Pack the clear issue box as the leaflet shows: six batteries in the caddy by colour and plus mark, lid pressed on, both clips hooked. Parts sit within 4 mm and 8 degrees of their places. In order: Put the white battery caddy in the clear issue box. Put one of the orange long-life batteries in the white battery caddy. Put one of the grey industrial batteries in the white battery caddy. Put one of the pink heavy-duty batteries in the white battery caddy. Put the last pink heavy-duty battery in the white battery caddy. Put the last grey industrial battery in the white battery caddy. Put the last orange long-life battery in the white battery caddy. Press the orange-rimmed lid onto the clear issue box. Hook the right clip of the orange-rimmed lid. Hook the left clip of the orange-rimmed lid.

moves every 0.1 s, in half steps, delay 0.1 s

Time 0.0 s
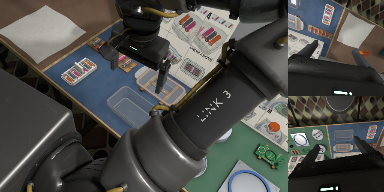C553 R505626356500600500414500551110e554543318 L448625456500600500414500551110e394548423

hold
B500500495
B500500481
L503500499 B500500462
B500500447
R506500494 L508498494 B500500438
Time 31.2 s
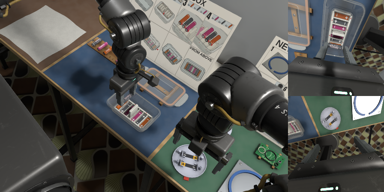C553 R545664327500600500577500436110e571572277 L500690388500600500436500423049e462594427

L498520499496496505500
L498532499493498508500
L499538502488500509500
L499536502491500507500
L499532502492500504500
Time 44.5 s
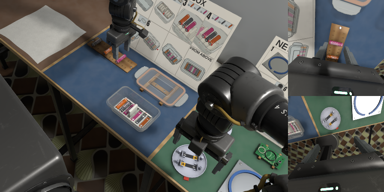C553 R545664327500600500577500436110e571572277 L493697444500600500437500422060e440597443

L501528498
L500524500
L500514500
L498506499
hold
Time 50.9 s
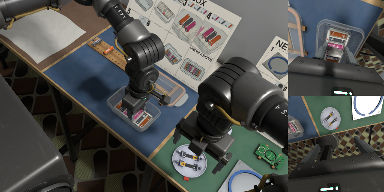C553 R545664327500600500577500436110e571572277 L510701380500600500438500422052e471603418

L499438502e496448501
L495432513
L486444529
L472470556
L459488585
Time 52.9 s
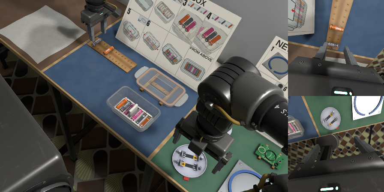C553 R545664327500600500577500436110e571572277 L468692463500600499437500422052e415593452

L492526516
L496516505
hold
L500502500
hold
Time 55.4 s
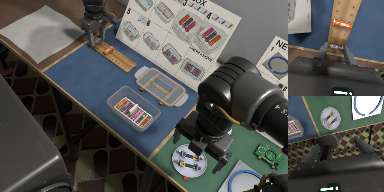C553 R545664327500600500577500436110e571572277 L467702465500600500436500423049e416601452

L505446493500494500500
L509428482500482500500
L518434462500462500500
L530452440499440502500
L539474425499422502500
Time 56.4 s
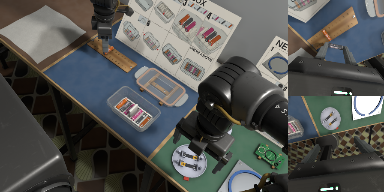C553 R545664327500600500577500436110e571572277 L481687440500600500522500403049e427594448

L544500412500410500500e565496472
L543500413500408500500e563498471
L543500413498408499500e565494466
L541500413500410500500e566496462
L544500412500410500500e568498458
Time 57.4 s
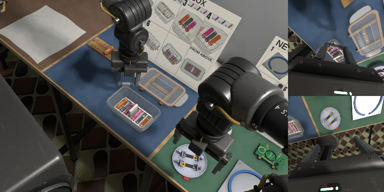C553 R546664327500600500577500436110e571572277 L503687397500600500598500521049e461593428

L541498421500418500500e554504443
L534502429498428499500e544498448
L526508445501446498500e534496457
L520514462501462498500
L511516476500480500500
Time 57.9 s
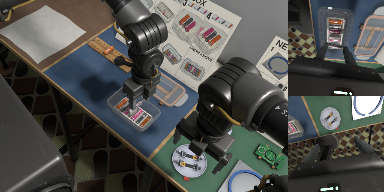C553 R546664327500600500577500436110e571572277 L512687379500600500568500573049e472593416

L507516487498492499500
hold
L501504498
L498500499500500500500
hold
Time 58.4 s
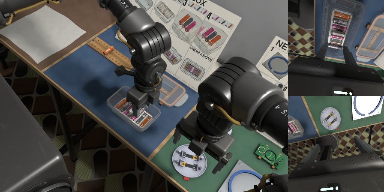C553 R545664327500600500577500436110e571572277 L513690377500600500564500577049e473595415

hold
hold
hold
L500510500503498499500
L502520501506496496500
L502532501509498493500
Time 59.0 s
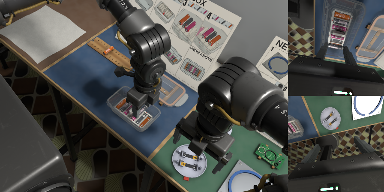C553 R545664327500600500577500436110e571572277 L513692377501600501563498578049e473597414

L500536500510500491500
L498536499509500493500
L498530499508500494500
L500520500
L498512499
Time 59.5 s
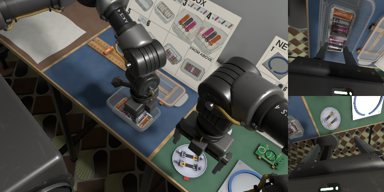C553 R545664327500600500577500436110e571572277 L513700377506599508562490578049e475602412

L498508499495500502500
L498508499489500507500
L499508502488500509500
L499508502488500509500
hold
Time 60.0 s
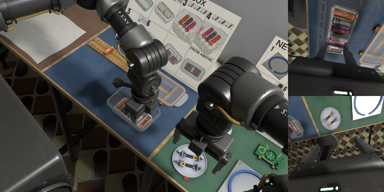C553 R545664327500600500577500436110e571572277 L513702377501600501563498578049e474604414

L500502500497500503500
hold
hold
L500500500500500500510
L500500500500500500503
L500498500
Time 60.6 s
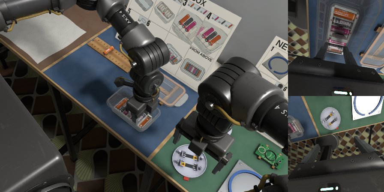C553 R545664327500600500577500436110e571572277 L513702377500600500563500578049e474605414

L498486499
L498470499
L499448502e494456504
L498432506e491442507
L490438522
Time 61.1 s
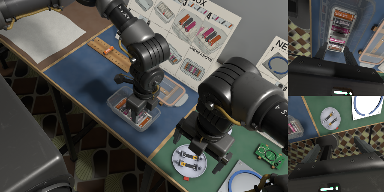C553 R545664327500600500577500436110e571573276 L513695377500600500563500578052e473597415

L482456545
L469482576
L460492600
L453500615
L452500619
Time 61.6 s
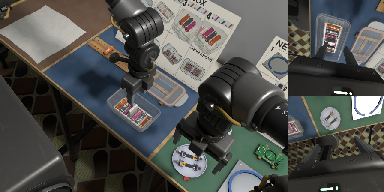C553 R546664327500600500577500436110e571572277 L506687393500600500563500578052e460592428

L452500619e422492564
L452498619e423488556
L452500619e426490548
L452500619e425492544
L452500617
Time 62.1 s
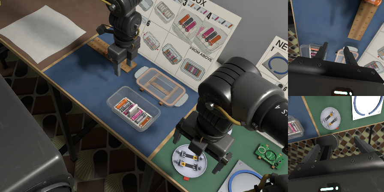C553 R545664327500600500577500436110e571572277 L494687423500600500563500578052e441590442

L452500617
L454508613
L459518604
L468532578
L481538548
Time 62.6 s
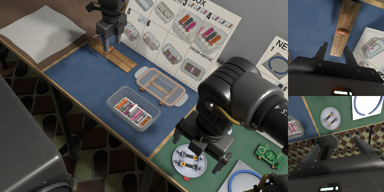C553 R545664327500600500577500436110e571572277 L482690450500600500563500578052e428593448

L489534524
L496522511
L499510504
hold
hold
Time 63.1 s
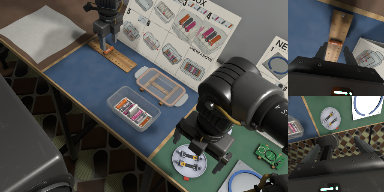C553 R545664327500600500577500436110e571572277 L480696455500600500563500578052e427596449

hold
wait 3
L500508500500502500508
L498516499
L498526499500502500500e507510498
L498528499
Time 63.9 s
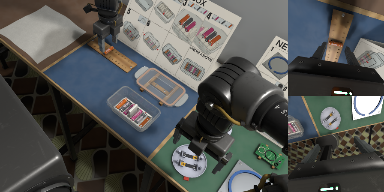C553 R545664327500600500577500436110e571572277 L480699455500600500563500577060e428598449

L500524500
L500516500
hold
hold
hold
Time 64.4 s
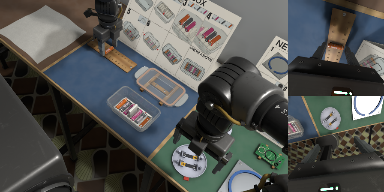C553 R545664327500600500577500436110e571572277 L480702455500600500564500577060e429600449

L500500500500500500460
L500500500500500500460
L498500499500500500460
L498500499500500500490
L500496500500500500490
L500484500500500500490
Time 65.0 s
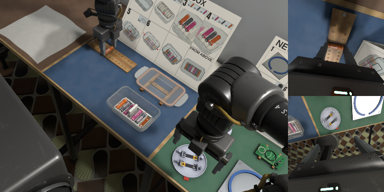C553 R545664327500600500577500436110e571572277 L480702455500600500564500577049e428600449

L501468498500502500500
L503444491500510500500
L510428478500524500500
L520434456500550500500
L528454433499572502500e530454481
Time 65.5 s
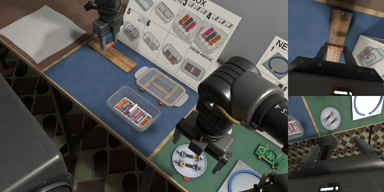C553 R545664327500600500577500436110e571572277 L481691452500600500572500570049e428591448

L535478419499588502500e547466474
L538492416500594500500e553470470
L536500415500596500500e553480470
L537500413500598500500
L537498413500596500500
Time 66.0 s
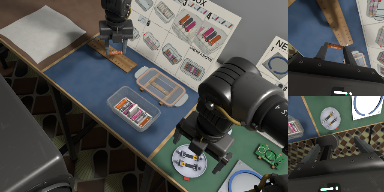C553 R546664327500600500577500436110e571572277 L490687433500600500600500500049e440584441

L537498413498596499500
L537500413498596499500
L537500413500596500500e560480449
L537500413500596500500
L538500416500594500500
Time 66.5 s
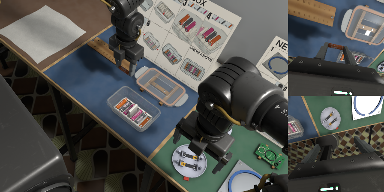C553 R545664327500600500577500436110e571572277 L500687411500600501568500426049e455580430

L537500413498596499500
L536500415498596499500
L536500417500594500500e554484430
L538500418500594500500
L537498420500592500500e545500438
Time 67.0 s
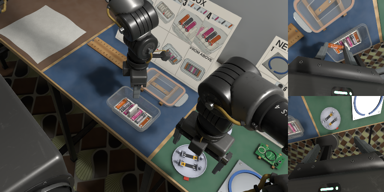C553 R545664327500600500577500436110e571572277 L509687391500600500493500400049e469577414

L533500425500582500500e537510449
L525506441498564499500
L517512457498544499500e524518468
L511516474500524500500e516526484
L505516485500510500500e510528497
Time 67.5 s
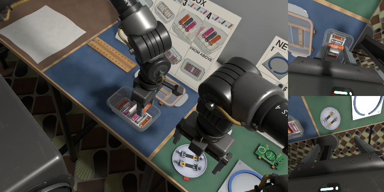C553 R545664327500600500577500436110e571572277 L516688375500600500440500420049e477581404

L502510494
hold
L499500502501500498500
hold
L500500500
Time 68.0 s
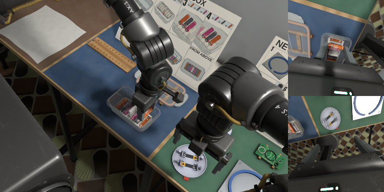C553 R545664327500600500577500436110e571572277 L517690374500600500438500422049e477583405

hold
hold
L498510499497502503500
L498520499494504504500
L498532499491502507500
L500538500491500507500
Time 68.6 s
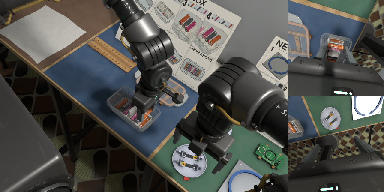C553 R545664327500600500577500436110e571572277 L517693374498600498436497423049e478587405

L500536500491500507500
L500530500494500506500e501536509
L499520502e499530510
L499514502500500500500e500524506
L502508501504500495500e499512504
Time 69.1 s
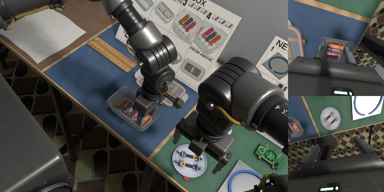C553 R546664327500600500577500436110e571572277 L517700374493599492437490423049e478595407

L500508500509500493500
L498508499512500489500
L501504498512500491500
L499504497506500494500
hold
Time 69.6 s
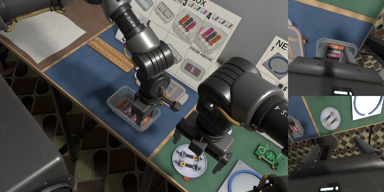C553 R545664327500600500577500436110e571573276 L517702374499600500437499423049e479595405

hold
hold
hold
L500500500500500500510
L500500500500500500503
L499492502
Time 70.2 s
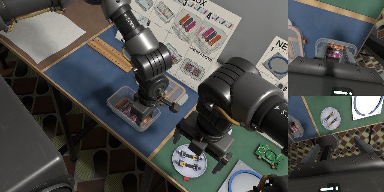C553 R545664327500600500577500436110e571573276 L517702374500600500437500423049e479595406

L499476502
L500458500
L498442499
L498442499
L500456500
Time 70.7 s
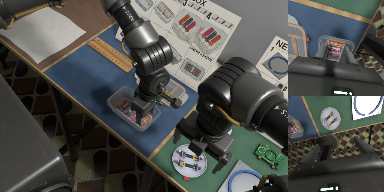C553 R545664327500600500577500436110e571573277 L517693374500600500437500423052e477588407

L500476500
hold
L500498500
hold
hold
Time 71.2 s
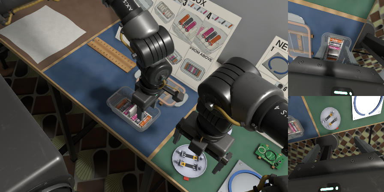C553 R545664327500600500577500436110e571573276 L517689374500600500437500423052e476585407

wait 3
L504500512502500501540
L510500527503500499540
L519500553503500497540
L528500576504500495540
L537500600506500496527
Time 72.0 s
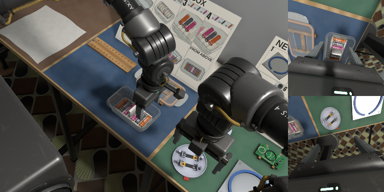C553 R545664327500600500577500436110e571573276 L519689381501600502437502423091e475586409

L541500612506500494500
L542504610506500494500
L540512603506498494500e496526518
L528524576e499538515
L518534551503500497500e500544513
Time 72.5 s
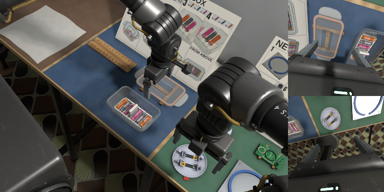C553 R545664327500600500577500436110e571572277 L529690407505600506437508423110e473590414

L510532527e502542507
L504522512e500532506
hold
hold
L500500500
